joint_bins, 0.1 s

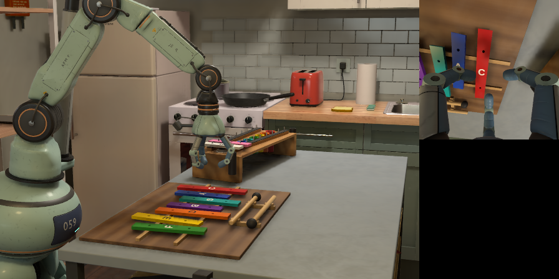R joints -17 18 105 -6 48 -48, 437 130 85, 1 -3 -100, 36 93 -2, 53, tips 0 -34 135, 30 17 136, -30 17 136. Torso joints 265. Base. Camera 995 -1483 483, -32 93 -19, 95 32 -1

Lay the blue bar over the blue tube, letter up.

135 130 130 128 125 107 95 128 128 128 128 128 128 128 128 128 128 128 128 128
